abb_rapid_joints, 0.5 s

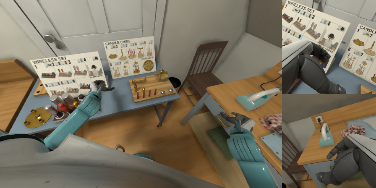R joints -11 33 -8 131 -24 -67 127, 450 -344 178, 81 21 -55, 25 -97 0, 25, tips 15 19 124, 15 75 126, 6 44 74. L joints -12 30 -7 131 -24 -66 126, 450 339 181, 82 -23 -53, -26 -97 1, 80, tips 15 1 124, 21 -94 125, 4 -94 125. Torso joints 359. Base. Camera 122 21 626, 58 17 -80, 28 -96 0
T_ROB_R: MoveAbsJ [-11.2,32.7,-8.2,130.7,-23.5,-67.3,127.5], vmax, fine, tool0;
T_ROB_R: g_MoveTo 25.5;
T_ROB_R: Set_thumb [14.6,18.8,124.1];
T_ROB_R: Set_index [14.9,74.8,125.5];
T_ROB_R: Set_middle [6.5,43.8,73.9];
T_ROB_L: MoveAbsJ [-11.8,30.5,-7.2,131.2,-23.8,-65.6,125.8], vmax, fine, tool0;
T_ROB_L: g_MoveTo 80.3;
T_ROB_L: Set_thumb [15.1,1.1,124.4];
T_ROB_L: Set_index [21.2,-94.3,125.2];
T_ROB_L: Set_middle [3.8,-94.0,125.4];
Set_torso [358.7];
Set_base [0.0,0.0,0.0];

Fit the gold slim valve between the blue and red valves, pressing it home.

Stop;
